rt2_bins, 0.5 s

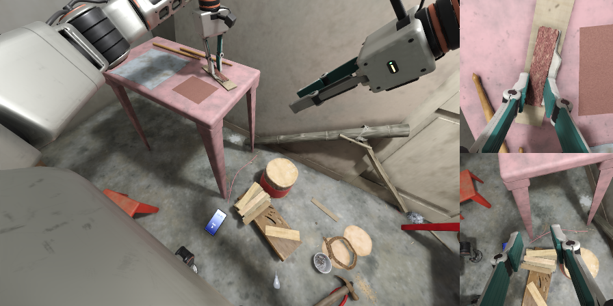R 678 51 808, 0 59 -81, 100 0 0, 42. L 833 416 699, -1 -3 -100, -92 38 0, 23. Camera 342 37 1040, 45 28 -85, 53 -85 0

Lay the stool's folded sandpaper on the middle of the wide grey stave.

0 128 128 128 128 128 128 180 128 128 128 128 128 128 176
